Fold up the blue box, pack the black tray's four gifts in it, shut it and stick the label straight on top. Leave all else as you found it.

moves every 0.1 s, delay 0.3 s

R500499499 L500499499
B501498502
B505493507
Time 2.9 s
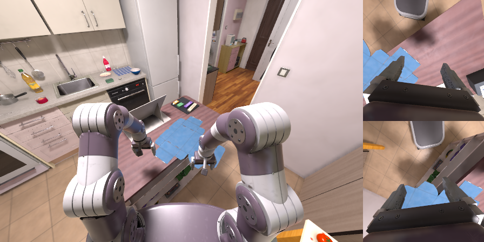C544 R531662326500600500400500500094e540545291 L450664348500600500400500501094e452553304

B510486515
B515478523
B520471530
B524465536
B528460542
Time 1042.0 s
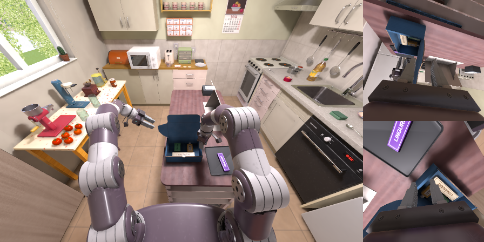C544 R540664363500600500436500423034e544561310 L459641388573568506492500600040e435577323

R528502490500518500500
R528502489500518500500
R528501488500518499500
R528502488500518499500
R528502488500518500500
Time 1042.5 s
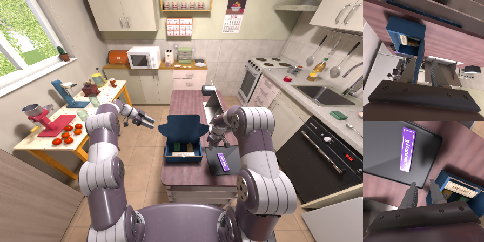C544 R555665359499600500414499448034e551560308 L459641388573568506492500600040e435577323

R527502489500517500500
R523501491500514499500
R517502492500511499500
R510504495500507500500
R503506498
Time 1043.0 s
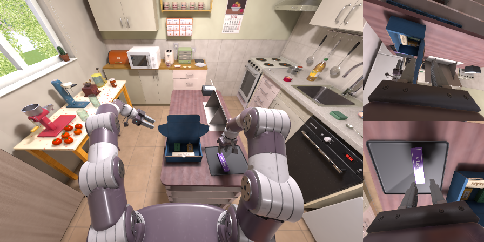C544 R570667353499600500402499479034e559559306 L459641388573568506492500600040e434577323

R500504499
hold
hold
hold
hold
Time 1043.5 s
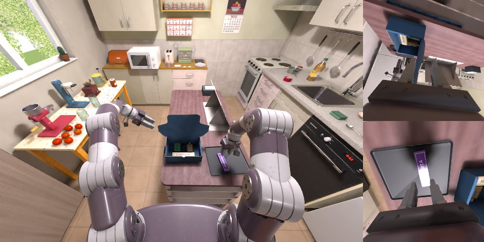C544 R573669352500600500401500487034e561560306 L459641388573568506492500600040e434577323

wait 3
R500508496500500500504
R500518494500500500511
R500527492
R500531491
R500526493
R501518497
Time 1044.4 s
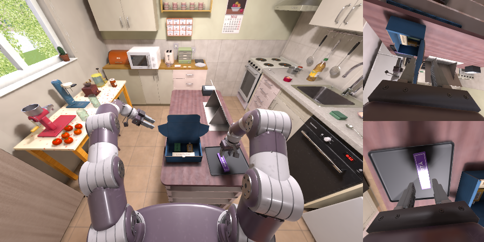C544 R573673351500600500401500487045e562562307 L459641388573568506492500600040e434577323

R501514498
R500513498
R500511499
R500509500
R500504500
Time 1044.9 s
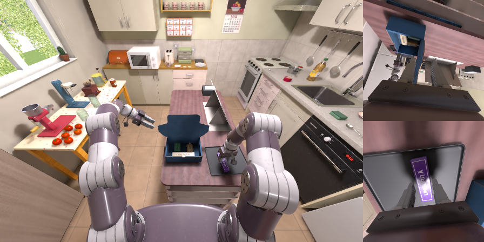C544 R573686348500600500401499487045e563569312 L459641388573568506492500600040e434577323

hold
hold
R500499498500500500497
R500499499500500500496
R500499499500500500497
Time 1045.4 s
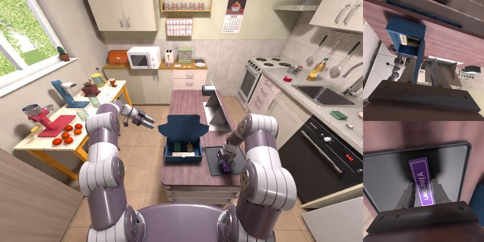C544 R573690348500600500401500487045e564572314 L459641388573568506492500600040e434577323

hold
R500499499500500500497
hold
R500499499500500500497
hold
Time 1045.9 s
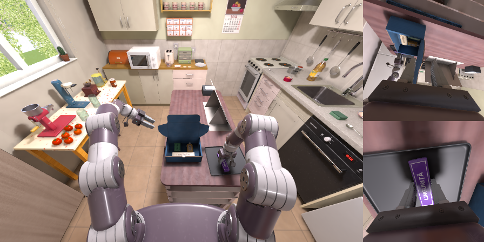C544 R573690348500600500401500487036e564572314 L459641388573568506492500600040e434577323

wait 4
R500487499
R500473499
R500459499
R498453499500499500500
R493460503500495500500
R487472506500490500500
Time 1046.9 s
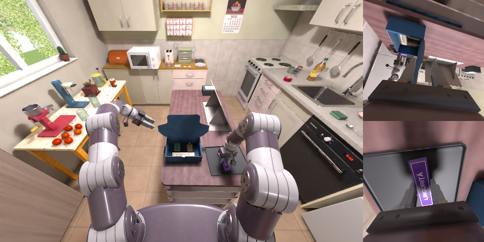C544 R573684348500600500401500487036e563568311 L459641388573568506492500600040e434577323

R481485510500485500500
R476493512500482500500
R474496512499481500500
R475496511500482500500
R475496511501482501500
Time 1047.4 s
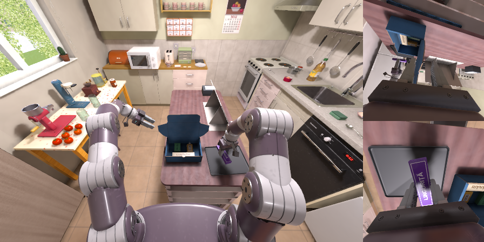C544 R568667351500600500404500473036e558558305 L459641389573568506492500600040e434577323

R475497511500481501500
R475496511500481500500
R474496511500482500500
R473497509500482501500
R473498507500482501500
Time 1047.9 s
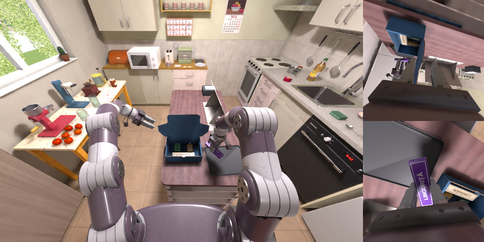C544 R554665358500600500419500442036e551559308 L459641388573568506492500600040e434577323

R471499504501482501500
R469499502501482501500
R468501499500481500500
R467502498500481500500
R466502497500482501500
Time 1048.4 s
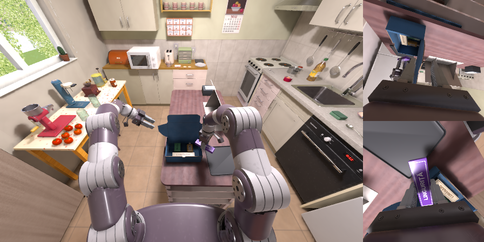C544 R539665363500600500443500418036e544561310 L459641388573568506492500600040e435577323

R466502497500482501500
R466502497501482501500
R467502497501482501500
R472502496500485500500
R478501497500488500500
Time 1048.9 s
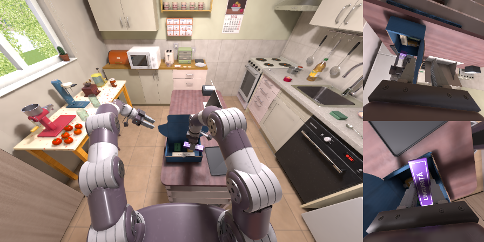C544 R521666363501600499475499403036e535564311 L459641388573568506492500600040e435577323

R488500498500493501500
hold
hold
hold
hold
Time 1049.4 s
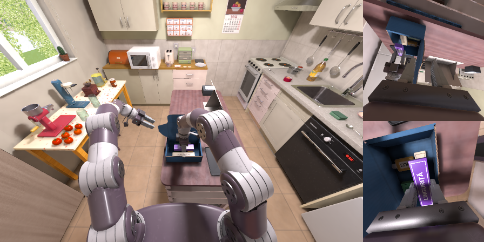C544 R507667362501600500500500400036e528566311 L459641388573568506492500600040e435577323

hold
hold
R502499499
hold
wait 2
R502508499
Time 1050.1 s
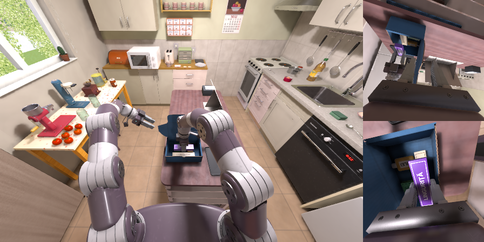C544 R507667362500600500499500400036e528566311 L459641388573568506492500600040e435577323

R503518499
R502527499
R501530499
R501525499
R501517499
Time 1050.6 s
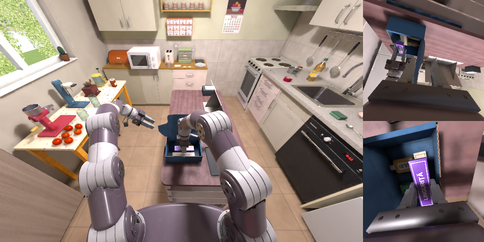C544 R508672362500600500499500400036e527568313 L459641388573568506492500600040e435577323

R501511498
R501508498501500500507
R501504499
hold
hold
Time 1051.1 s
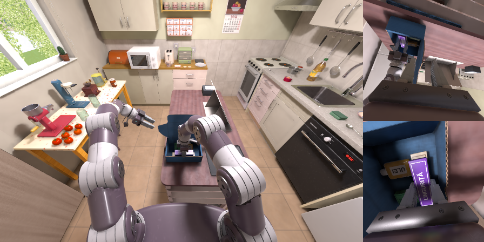C544 R508684362500600500499500400036e526575316 L459641388573568506492500600040e435577323

hold
R501496499
R501492499
R501484499
R501476499
R501464499
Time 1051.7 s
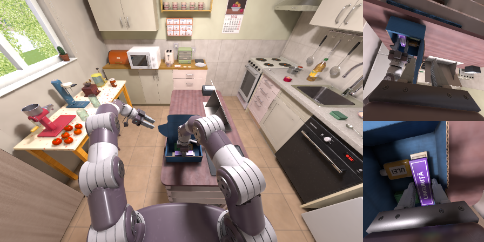C544 R508684362500600500499500400043e526576317 L459641388573568506492500600040e435577323

R502458499500501500500
R511468502506503500500
R521484505513504501500
R525492506516505501500
R526492506517505501500
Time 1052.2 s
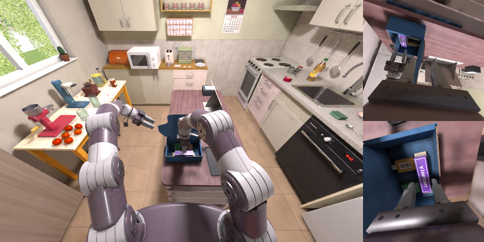C544 R509667362500600502498502400043e528567311 L459641388573568506492500600040e435577323

R526492506517505500500
R525491506517505501500
R523491506515505503500
R522492505513505506500
R521492504512505510500
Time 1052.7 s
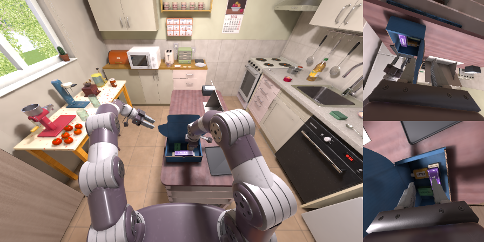C544 R522663366500595531489531406043e535558302 L459641388573568506492500600040e435577323

R521492504510505512500
R522491505509506513500
R523492505507506513500
R523491503501505514500
R523492501494504514500
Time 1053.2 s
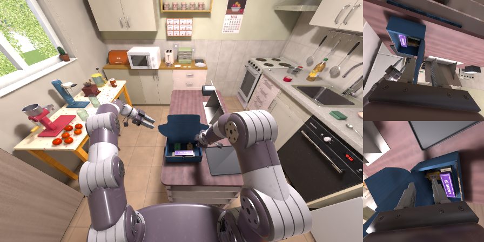C544 R533659369490585552474548416043e543554297 L459641389573568506492500600040e434577324

R523493500490503514500
R524494500489503514497
R524494500489502514500
R523493500489500514500
R521491502490498514500
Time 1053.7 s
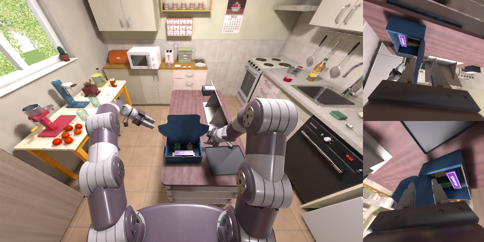C544 R545655370472583549456535417043e554549303 L459641388573568506492500600040e434577323

R518490505492496514500
R510488511494493513500
R502487516496489512500
R498486519498486510500
R497485520500485509500
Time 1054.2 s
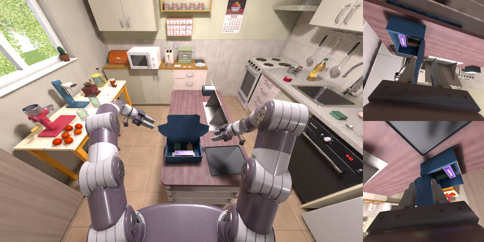C544 R556651372450580534453507412040e567554307 L459641388573568506492500600040e434577323

R497485520502484508500
R497487519503484507500
R497489516504486504500
R498491511504489502500
R498494506503494501500
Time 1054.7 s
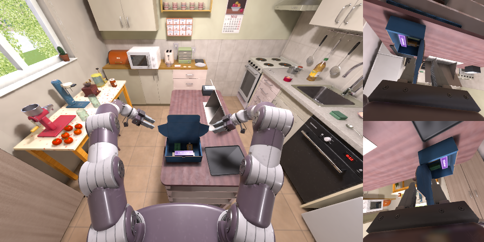C544 R556644382431571515478499403040e573566317 L459641388573568506492500600040e434577323

R498498501
R499499499501500501500
hold
hold
hold
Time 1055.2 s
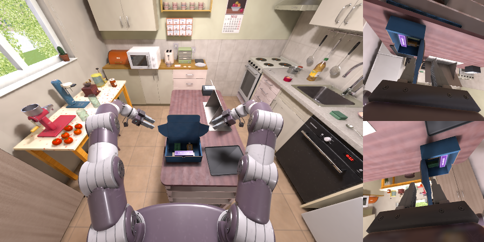C544 R556641387428569508491502400040e574575322 L459641388573568506492500600040e434577323

R499499499e500502501 Le500497503
hold
hold
hold
hold
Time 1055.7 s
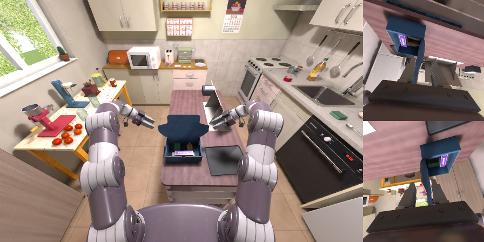C544 R556641387427568509491503400040e575575322 L459641388573568506492500600040e434576323

R495505500499500500500 L506504499
R489511502498501500496 L513510500500500500497
R483517504497501500500 L520516500499500500500
R480520504497501500486 L524519500499500500487
R481518502 L522518500
R484513501500501500500 L517514499
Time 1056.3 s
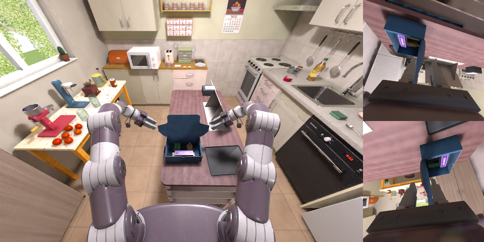C544 R553644388427568508490500401036e574576323 L463644389573568505492501600037e435576324

R491507499 L509507499
hold
hold
R500498499500500500476 L499499499500500500476
hold
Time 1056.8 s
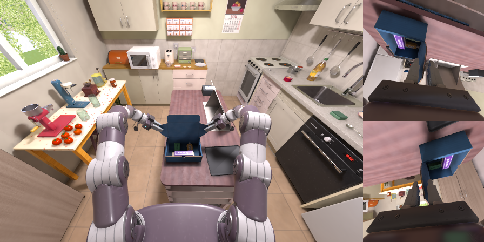C544 R545652389427568507489498401024e570580326 L471652389573568505492502600024e440579326

R500499499
hold
hold
hold
hold
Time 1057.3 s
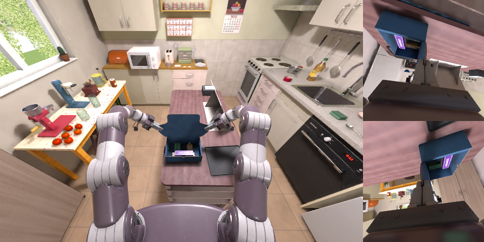C544 R545652389427568507489498401006e570580327 L471652389573568504493502600006e440580327

R500500497502505499500 L500499497502495501500
R499500495502509499500 L500499495503491501500
R499500492503513500500 L501499491503487500500
R498500491503516500500 L501499490503484500500
R498500490503518500500 L502499490503482500500
R497500490503519500500e497485491 L503499490503482500500e506477484
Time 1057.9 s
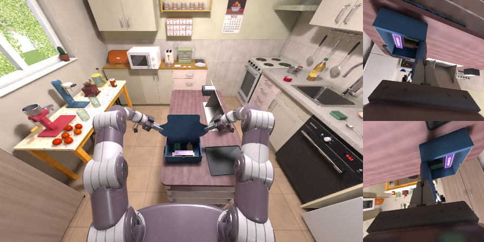C544 R545652388428568514481500402006e570576325 L471652388572568512484499599006e440576324

R497500490503518500500 L503499490503482499500
R496501490503518500500 L504500490503482499500
R496501490503518500500 L505500490503483499500
R496501490502518500500 L505500490503483499500
R496501491502517500500 L506500491503483499500
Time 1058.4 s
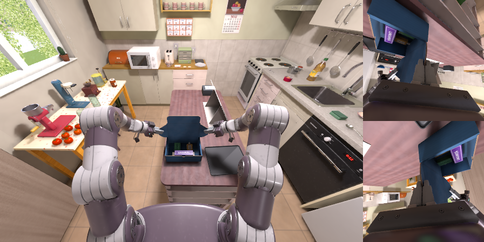C544 R544652383436565541450505414006e568563316 L472652383564565540452495587006e443564315

R496501491503517501500 L507500491503483499500
R496501492503518501500 L507500492503483498500
R495501492502518501500 L507501492503483498500
R495501492502517502500 L508501492502484497500
R495502492502517502500 L509501492502484497500
